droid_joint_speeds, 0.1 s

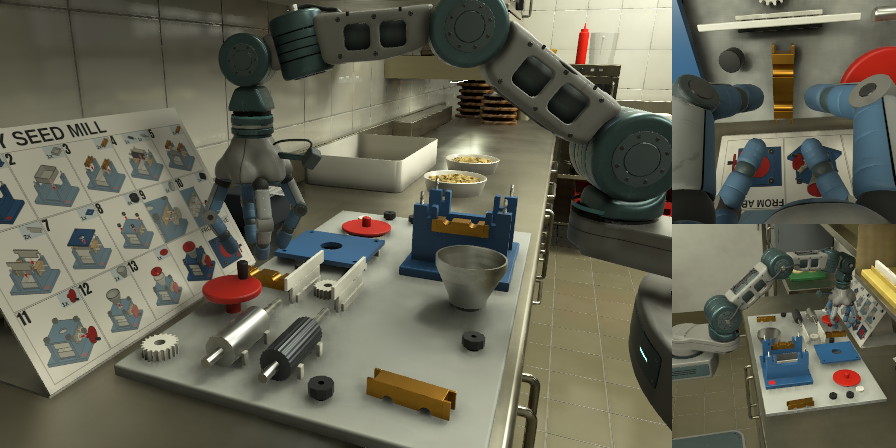R joints 25 -40 47 58 0 75 -26, 697 53 933, 0 0 -100, 76 65 0, 55, tips 0 -37 157, 37 0 157, 0 37 157, -38 0 157. Torso joints 572. Base. Camera 308 717 1199, 35 -89 -30, -93 -37 1

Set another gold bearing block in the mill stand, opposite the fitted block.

[0.12, -0.15, 0.10, -0.03, 0.00, -0.07, 0.03, 0.66, 0.000, 0.000, 0.000, 0.000, 0.000, 0.000, 0.000, 0.000, 0.000, 0.000, 0.000, 0.000, 0.003, 0.000, 0.000, 0.00]
